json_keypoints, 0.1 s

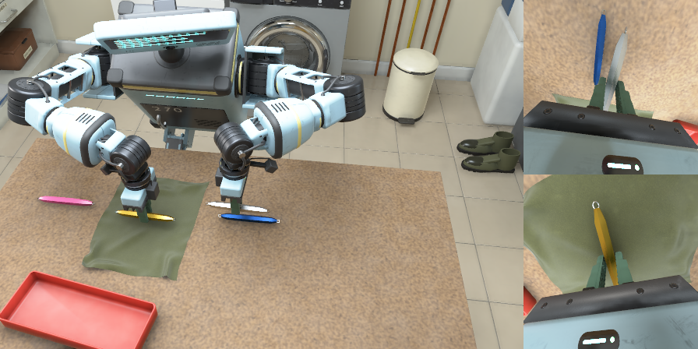R 517 -9 41, -1 0 -100, -100 4 1, 19. L 504 228 93, -1 0 -100, 100 -4 -1, 19. Base. Camera 1291 380 995, -71 -8 -70, -12 99 1
{"right": {"points": [517.9, -9.0, 161.2, 536.3, -10.3, 41.0, 497.6, -8.6, 41.3]}, "left": {"points": [505.1, 228.4, 212.7, 523.5, 227.6, 92.5, 484.8, 229.3, 92.8]}, "base": [0.0, 0.0, 0.000]}

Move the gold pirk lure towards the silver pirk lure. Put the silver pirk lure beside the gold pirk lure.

{"right": {"points": [517.5, -9.1, 143.2, 530.9, -10.0, 23.1, 502.9, -8.8, 23.3]}, "left": {"points": [504.7, 228.8, 213.5, 517.9, 228.2, 93.4, 489.8, 229.4, 93.6]}}
